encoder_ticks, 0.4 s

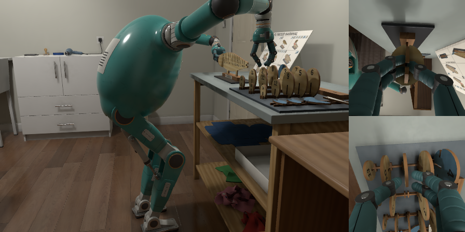R joints 114 116 -73 122 107 -88 47, 403 -406 922, 8 -1 -100, 97 -23 8, 16, tips 0 -17 146, 12 16 147, -12 16 146. L joints 104 79 -79 84 -20 71 -2, 531 160 905, -20 -86 -47, 97 -23 1, 0, tips 0 9 145, 12 -8 146, -12 -8 146. Torso joints 346. Base. Camera -442 -1494 1017, 35 90 -24, 93 -37 -1
3342,3371,1214,3437,3261,1046,2580,16,0,-17,146,12,16,147,-12,16,146,3229,2943,1148,3005,1824,2859,2020,0,0,9,145,12,-8,146,-12,-8,146,346,0,0,2048

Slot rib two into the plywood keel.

3321,3368,1200,3448,3244,1077,2584,6,0,-11,145,12,11,146,-12,12,146,3229,2943,1148,3004,1824,2860,2019,0,0,-10,135,12,8,139,-12,9,138,346,0,0,2048
